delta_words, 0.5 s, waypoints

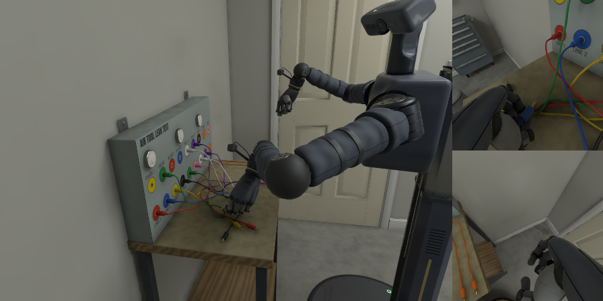R 261 319 1298, -14 85 -50, -40 42 82, 11, tips 17 28 106, 17 66 108, 6 43 74, -10 40 66, -22 39 60. L -4 495 757, -30 94 16, 39 -3 92, 0, tips 17 -43 107, 19 -51 108, 7 -45 63, -10 -43 56, -22 -42 51. Base. Camera 1369, -2 35 94, 100 5 0

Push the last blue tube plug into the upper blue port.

R left 1 up 1 near 1 close 1t500499500i500500500m500500500l500500500 L left 2 down 10 away 20 tipaway 0t506475478i506524479m500500500r500500501l500500500 B500500499
